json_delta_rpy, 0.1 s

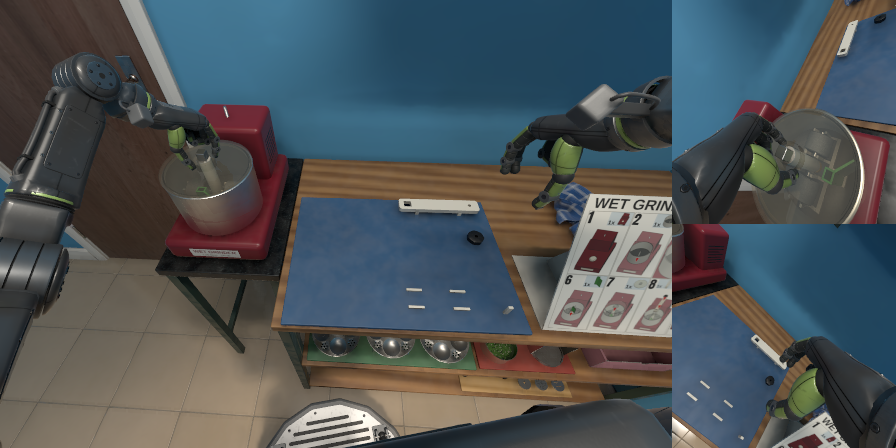R 373 -345 330, 0 1 -100, 100 -2 0, 61, tips 15 9 124, 24 85 125, 6 85 126, -10 40 66, -22 39 60. L 644 198 235, 1 0 -100, -63 78 -1, 25, tips 15 -19 124, 15 -73 125, 7 -45 63, -10 -43 56, -22 -42 51. Base. Head -9 50. Camera 99 -13 620, 63 -10 -77, -15 -99 0

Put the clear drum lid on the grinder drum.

{"left": {"position": {"x": 0.0, "y": 0.7, "z": -1.2}, "grip": 0.10}}
